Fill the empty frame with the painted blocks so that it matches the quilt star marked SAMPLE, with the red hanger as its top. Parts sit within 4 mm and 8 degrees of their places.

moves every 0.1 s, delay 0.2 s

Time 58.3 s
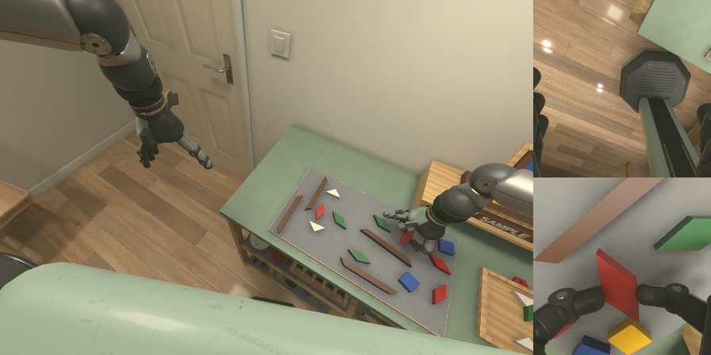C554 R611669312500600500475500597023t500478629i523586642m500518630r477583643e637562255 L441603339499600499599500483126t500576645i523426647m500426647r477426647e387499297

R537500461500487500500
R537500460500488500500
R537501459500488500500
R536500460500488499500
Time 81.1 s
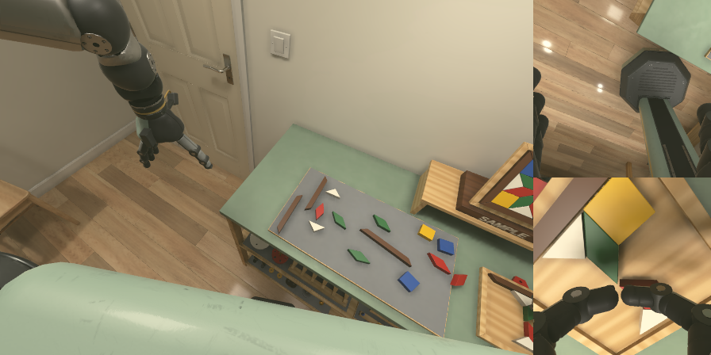C554 R678670257500600500532500405003t500488629i523602630m500508631r477602629e641551213 L441603339499600499599500483126t500576645i523426647m500426647r477426647e387498298

R491491505497529496500t500489501m500510500
R488493507496534495500
R486496509496536496500
R486498510495537497500t500498500
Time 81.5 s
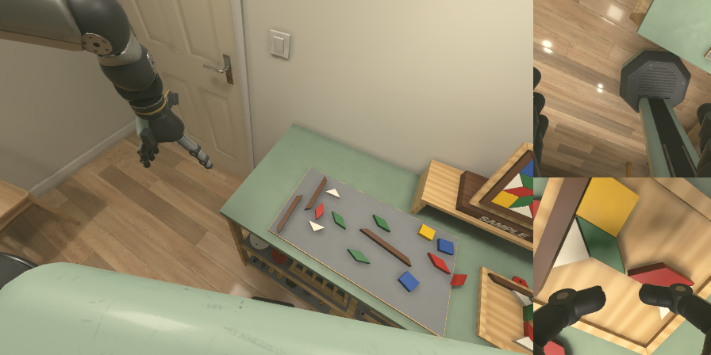C554 R675667259504600496500496400028t500477629i523602630m500522631r477602629e640550212 L441602339499600499599501483126t500576645i523426647m500426647r477426647e387498298

R487500510494538498500
R487501510494538498500
R487502509494537499500
R487501508494537500500
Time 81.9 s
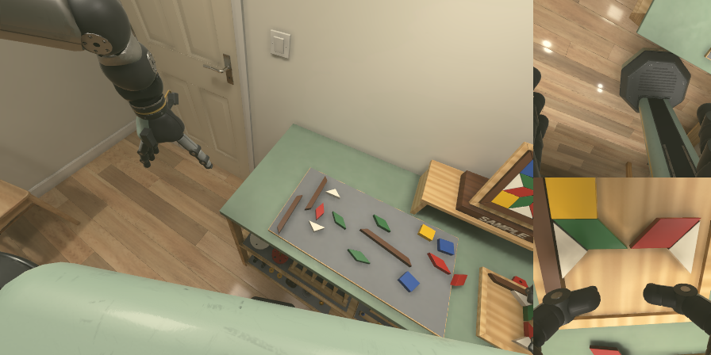C554 R670667264504599486447490416033t500474629i523602630m500524631r477602629e641552218 L441603339499600499599501483126t500576645i523426647m500426647r477426647e387498298

R486501509494537501500
R487501509494537502500
R487502509494537502500
R488501508495537503500
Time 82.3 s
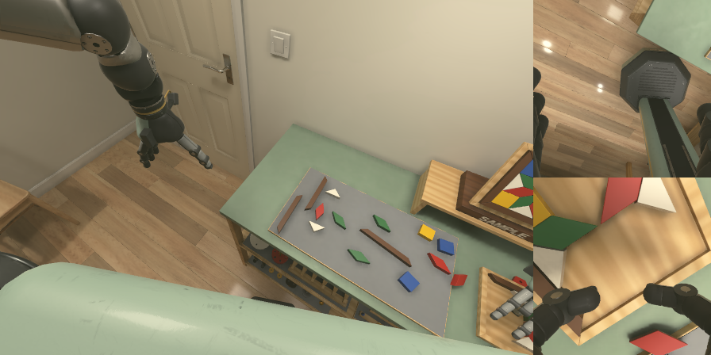C554 R665668267495598479414485451033t500474629i523602630m500524631r477602629e642557228 L441602339499600499599501483126t500576645i523426647m500426647r477426647e387498298

R487501508496537504500e499506516
R487501508496537504500e499505513
R488501508497537505500e500504509
R488501507498537506500e500503501
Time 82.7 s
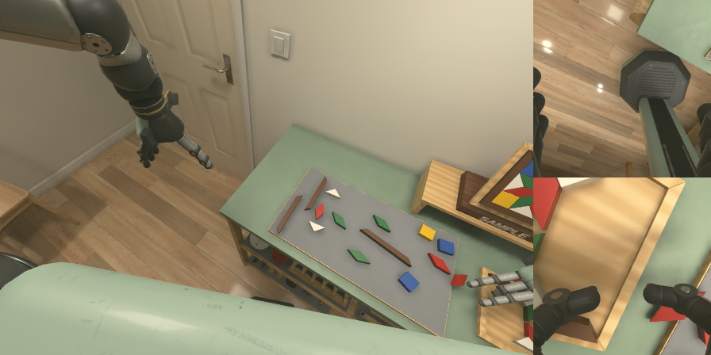C554 R659669272476595479403478512033t500474629i523602630m500524631r477602629e641560235 L441602339499600499599501483126t500576645i523426647m500426647r477426647e387498298

R488501507498537506500e499503493
R487501506499536506500e501500485
R487501506500537506500
R487500506501537506500
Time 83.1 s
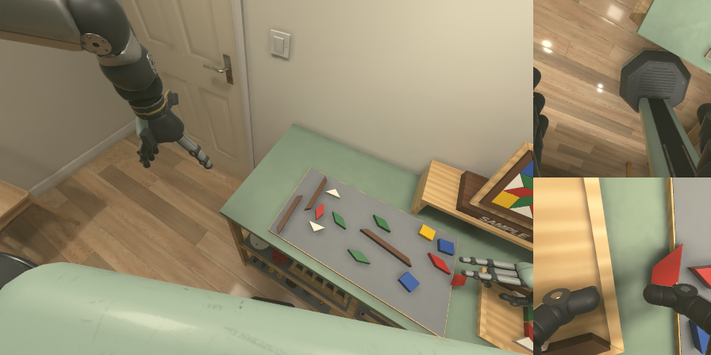C554 R654670276461592493426473561033t500474629i523602630m500524631r477602629e641561235 L441602339499600499599501483126t500576645i523426647m500426647r477426647e387498298

R486500506502537506500
R487500506503536505500
R489500505504535505500
R491499503504528504500
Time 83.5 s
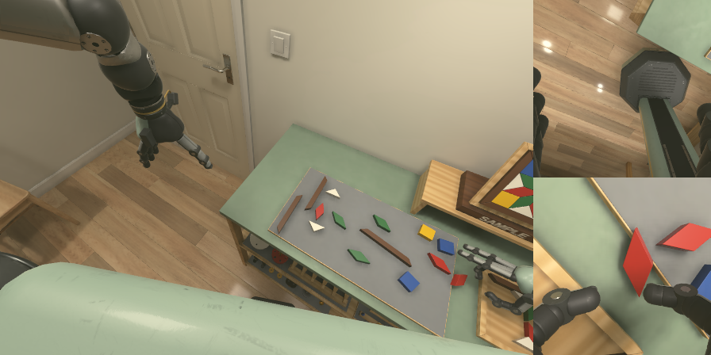C554 R649671279456588514465468588033t500474629i523602630m500524631r477602629e641557224 L441602339499600499599501483126t500576645i523426647m500426647r477426647e387498298

R494499502503519503500
R497499501502509501500
R498500499501503500500
R499499499
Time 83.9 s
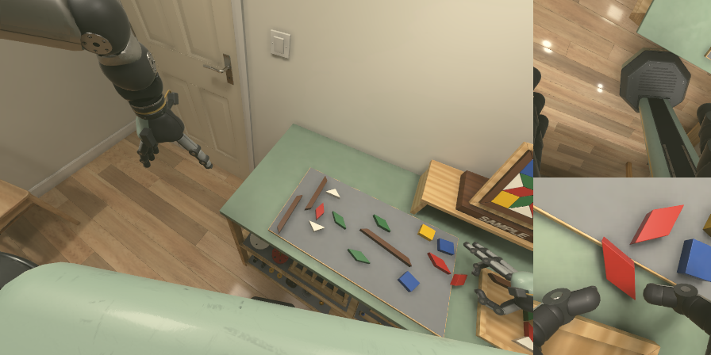C554 R646671282461585535506464593033t500474629i523602630m500524631r477602629e641551215 L441602340499600499599501483126t500576645i523426647m500426647r477426647e387498298

hold
hold
hold
R497505502501500501500
R495511504503500502500
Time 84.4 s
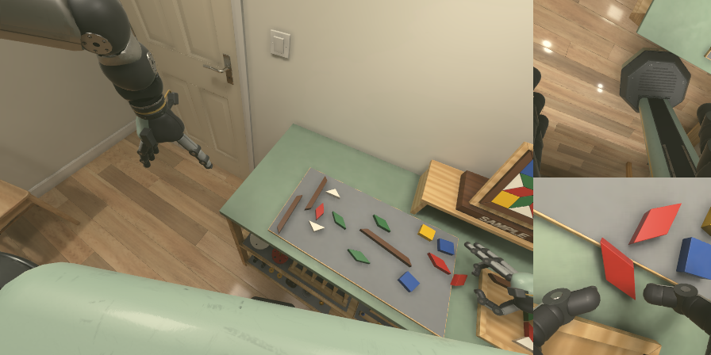C554 R646671281461585536507463593033t500474629i523602630m500524631r477602629e641550214 L441602339499600499599501483126t500576645i523426647m500426647r477426647e387498298

R493513505502500502500
R493512505
R495508504
R495505503
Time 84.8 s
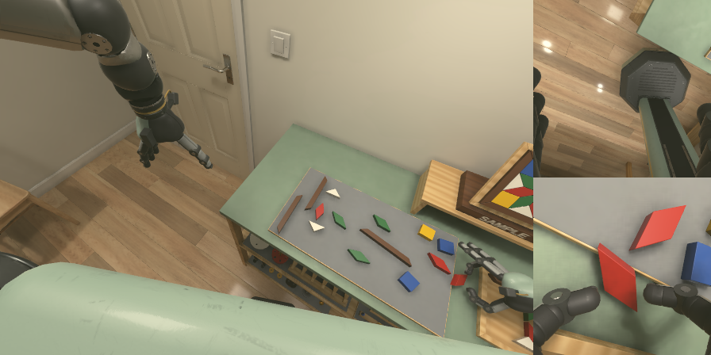C554 R644675283459583538508462592033t500474629i523602630m500524631r477602629e641553217 L441602339499600499599501483126t500576645i523426647m500426647r477426647e387498298

R497502501
hold
hold
R499499499
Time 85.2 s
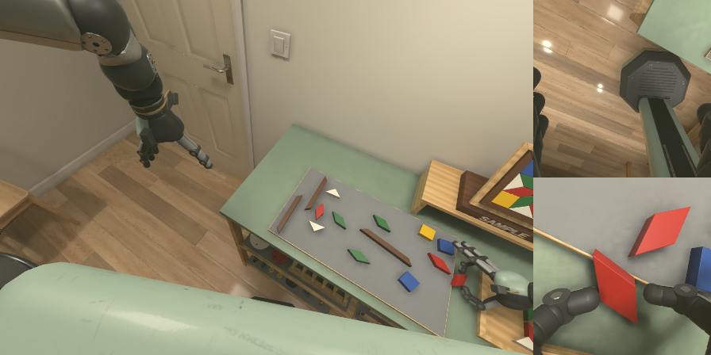C554 R643678285459583538508462592033t500474629i523602630m500524631r477602629e641555219 L441602339499600499599501483126t500576645i523426647m500426647r477426647e387498298

Rt500503500m500498500
Rt500507500m500495500
Rt500506500m500495500
Rm500495500
Rm500495500
Rt500499499m500497499
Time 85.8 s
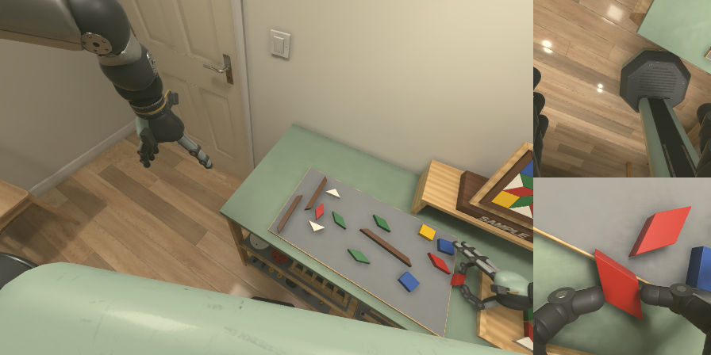C554 R643678285459583538508462592025t500478629i523602630m500520631r477602629e641555219 L441602339499600499599501483126t500576645i523426647m500426647r477426647e387498298

Rt500501498i500498502m500494497r500495504
Ri500494505r500494505
R499499499t500503498i500493506m500494497r500494505
R499495499i500493505r500494505
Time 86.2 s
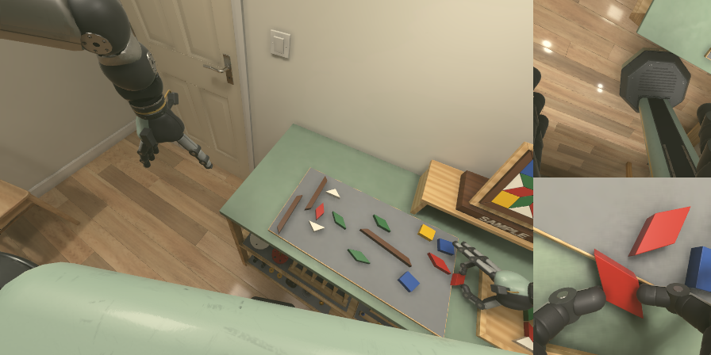C554 R643678285459583538508461592023t500478629i523601631m500519631r477600631e641555219 L441602339499600499599501483126t500576645i523426647m500426647r477426647e387498298

R499490499t500503499i500495504m500496499r500494505
R499486499i500496503r500493505
R499485499t500501501i500509492m500500502r500508493
R503485497499502499500t500504501m500498502
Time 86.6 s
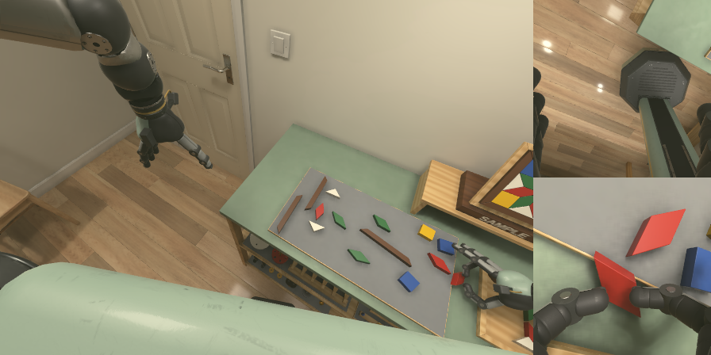C554 R643675284459583538508462592014t500481628i523593637m500513628r477593637e641554218 L441602339499600499599501483126t500576645i523426647m500426647r477426647e387498298

R505488495498503498500t500505501m500497502
R503493497499502498500t500505501m500496501
Rt500505500m500495500
Rt500504500m500495500
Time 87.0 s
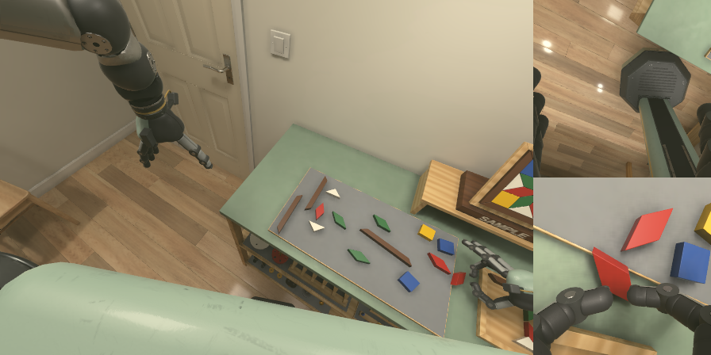C554 R645670283462584538510463592009t500484629i523602630m500511630r477601630e641550214 L441602339499600499599501483126t500576645i523426647m500426647r477426647e387498298

Rt500504500m500495500
Rt500499500m500505500
R499500499500499500500t500495500m500509500
R499501499499498500500t500491500m500513500
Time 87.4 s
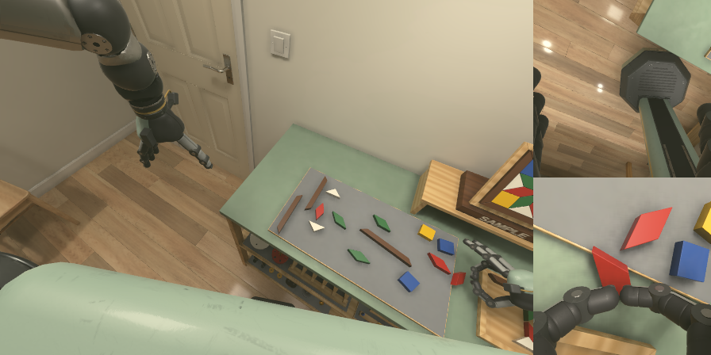C554 R645670283462584538510463592000t500488629i523602629m500506631r477602629e641550214 L441602339499600499599501483126t500576645i523426647m500426647r477426647e387498298

R499502499499497501500t500488501m500512500
R499503500499496501500t500489500m500511500
R499504500498495501500t500492500
R499504500498495501500
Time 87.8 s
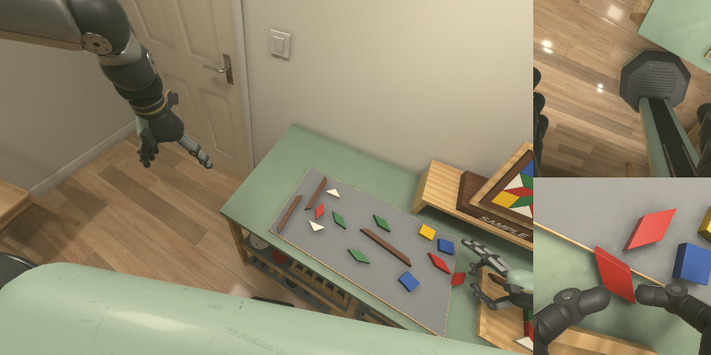C554 R645671283460584536507464593022t500480630i523602629m500519631r477602629e641551215 L441602339499600499599501483126t500576645i523426647m500426647r477426647e387498298

R499503500498495501500
R499503499498495501500t500499500
R499503499499496501500
R499502499499497501500
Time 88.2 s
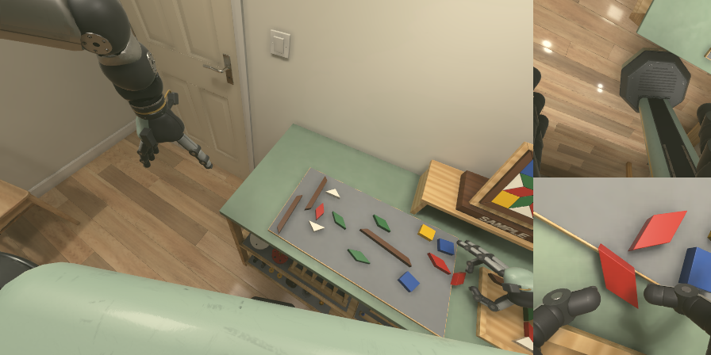C554 R645673284456585530500467594033t500474629i523602629m500525631r477602629e641554219 L441602339499600499599501483126t500576645i523426647m500426647r477426647e387498298

hold
hold
hold
R497503502501500499500
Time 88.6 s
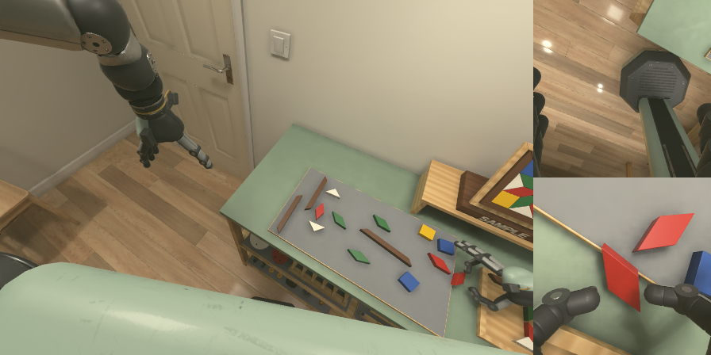C554 R644674283454584527497468595033t500473629i523602629m500525631r477602629e641557221 L441602339499600499599501483126t500576645i523426647m500426647r477426647e387498298

R494508504502500499500
R494509503502500500500
R496506502
R497503501
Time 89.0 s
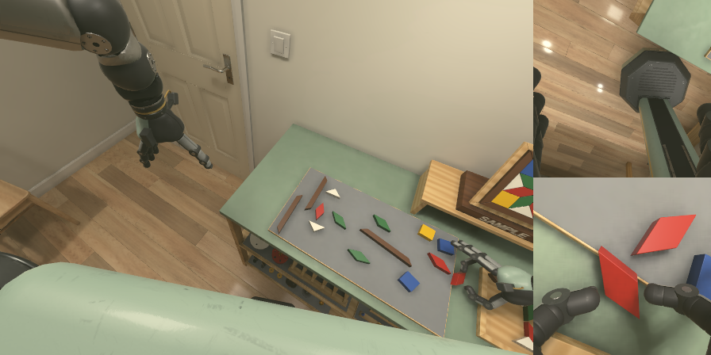C554 R643677285454584529497466594033t500473629i523602629m500525631r477602629e641557222 L441602339499600499599501483126t500576645i523426647m500426647r477426647e387498298

R497501500
R498500500
hold
hold
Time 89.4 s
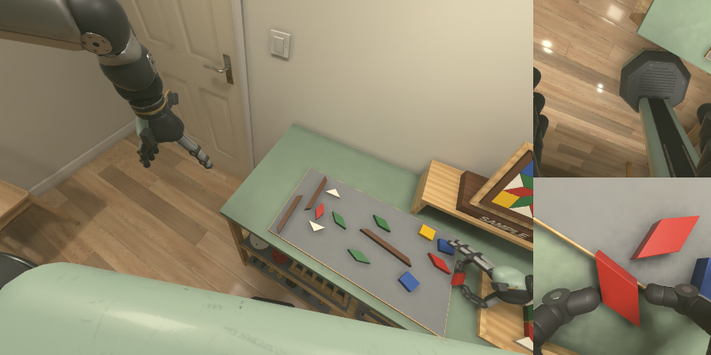C554 R642678285454584529497466594033t500473629i523602629m500525631r477602629e641559223 L441602339499600499599501483126t500576645i523426647m500426647r477426647e387498298

R499499499
Rt500502500m500498500
Rt500506500m500495500
hold
Rm500495500
Rt500498500m500498500
Rt500499499i500499501m500497498r500499501
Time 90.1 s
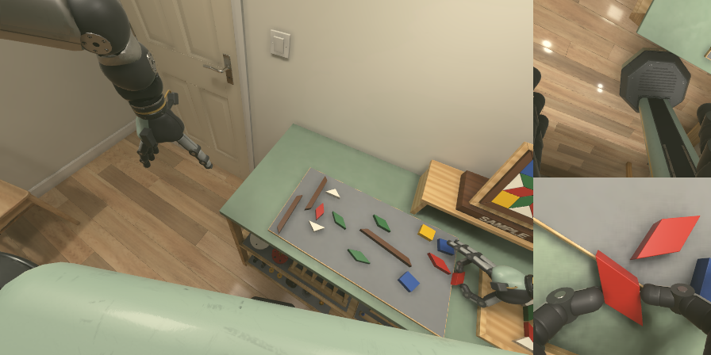C554 R642679285454584529497466594026t500477629i523602629m500521631r477602629e641559223 L441602339499600499599501483126t500576645i523426647m500426647r477426647e387498298

R499498499t500501498i500497503m500495497r500495504
R499495499i500495505r500494505
R499490499t500503499i500494505m500496499r500494505
R499486499t500503499i500494505r500494505
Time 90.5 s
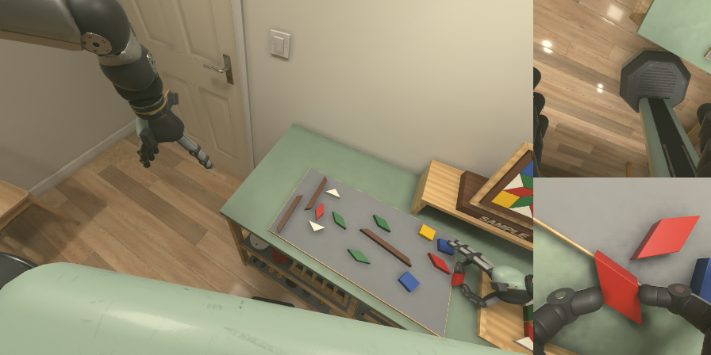C554 R642678285454584529497466594025t500477629i523602630m500519630r477601630e641559223 L441602339499600499599501483126t500576645i523426647m500426647r477426647e387498298

R499484499i500494505r500493505
R500485499500496499500t500504499i500493505m500496499r500493504
R502487497499490498500r500493504
R504491495499480496500i500497502r500493504
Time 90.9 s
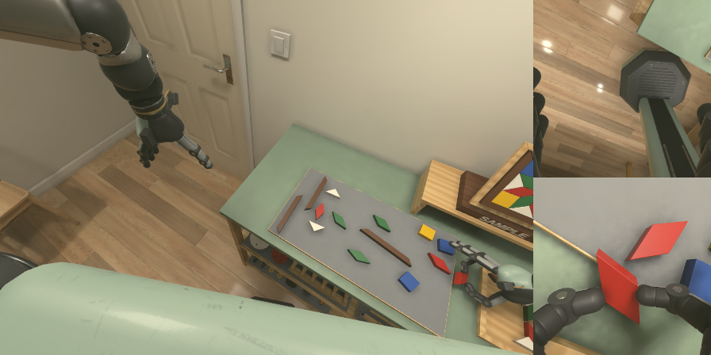C554 R642674285455584529497466594023t500478628i523595635m500518630r477593637e641556220 L441602339499600499599501483126t500576645i523426647m500426647r477426647e387498298

R506494494499472494500i500497502m500495498
R508497490499467493500i500497502m500494498r500495503
R509498488499466492500
R509499487500465492500
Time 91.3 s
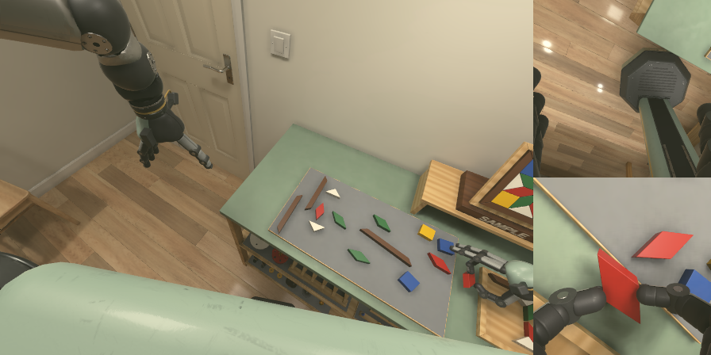C554 R644670284453586519476467591023t500478629i523590639m500519630r477586641e642557224 L441602339499600499599501483126t500576645i523426647m500426647r477426647e387498298

R509500486501465493500
R509500486502465493500
R509499486503466493500
R509499486504465494500
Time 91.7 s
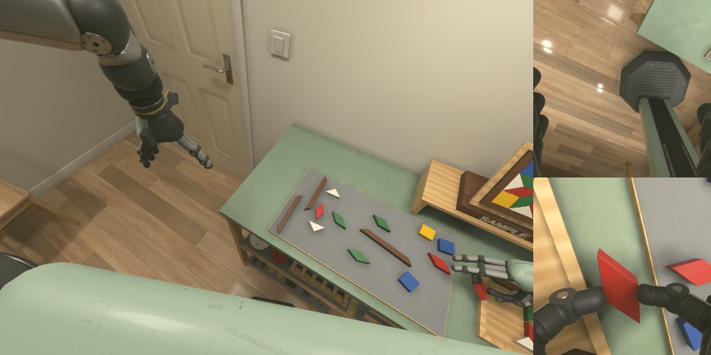C554 R649670277460592494427472563023t500478629i523587641m500518631r477582643e641561232 L441602339499600499599501483126t500576645i523426647m500426647r477426647e387498298

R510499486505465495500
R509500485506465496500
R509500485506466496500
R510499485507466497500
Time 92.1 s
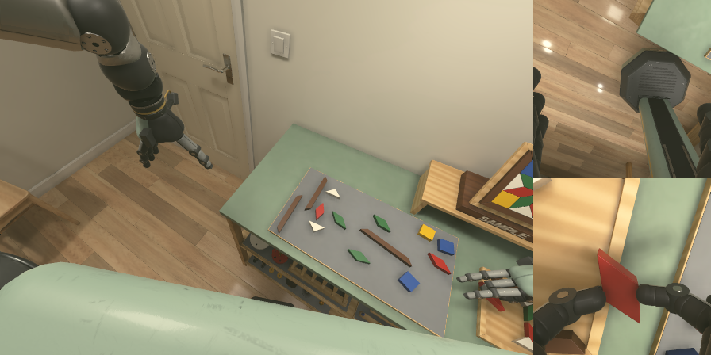C554 R654670272474595483404477517023t500478629i523587641m500518631r477582643e641560231 L441602339499600499599501483126t500576645i523426647m500426647r477426647e387498298

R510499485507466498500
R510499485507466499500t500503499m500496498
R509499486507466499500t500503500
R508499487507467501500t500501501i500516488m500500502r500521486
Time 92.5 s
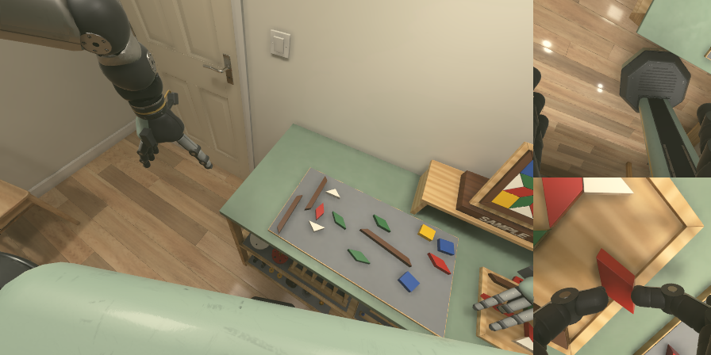C554 R659670265487598483408482465016t500480628i523587641m500514629r477582643e642556225 L441602339499600499599501483126t500576645i523426647m500426647r477426647e387498298

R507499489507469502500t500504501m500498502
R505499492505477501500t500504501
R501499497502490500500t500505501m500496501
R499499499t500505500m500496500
